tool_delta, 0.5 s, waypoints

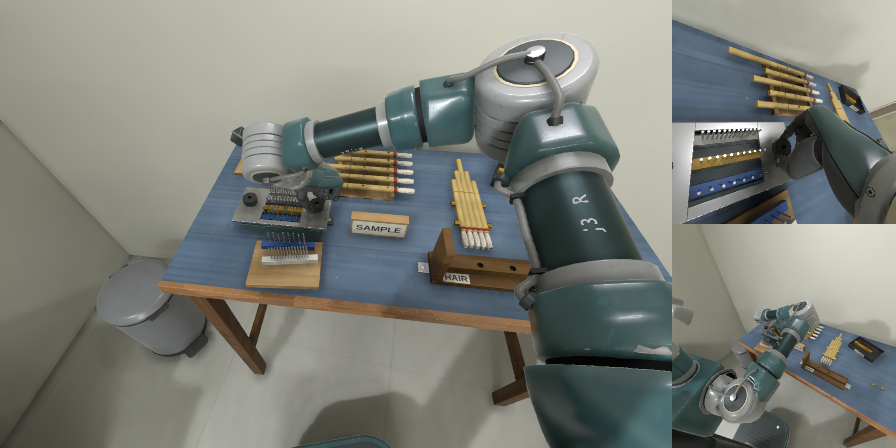R -43 460 439, -2 100 1, 67 1 74, 12, tips 12 29 124, 16 66 125, 6 45 62, -10 43 56, -22 42 51. Base. Head -8 50. Camera 516, 0 77 64, 100 0 0

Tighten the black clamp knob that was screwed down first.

R500500500500500501504t500497500i500503500r500499500l500500500 B500500500
